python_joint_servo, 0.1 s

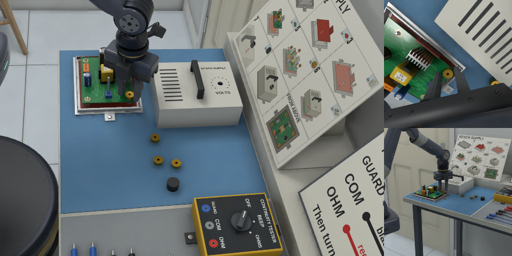R joints 2 36 87 0 56 104, 515 -14 39, 0 0 -100, 96 -27 0, 29. Torso joints 460. Base. Camera 654 -847 886, 1 67 -74, 98 12 13
arm.servo_j([0.031, 0.636, 1.524, -0.003, 0.980, 1.809])
arm.gripper.move(0.029)
torso.move(0.460)
base.move(0.000, 0.000, 0.000)

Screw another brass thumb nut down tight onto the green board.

arm.servo_j([0.035, 0.625, 1.515, -0.003, 1.001, 1.762])
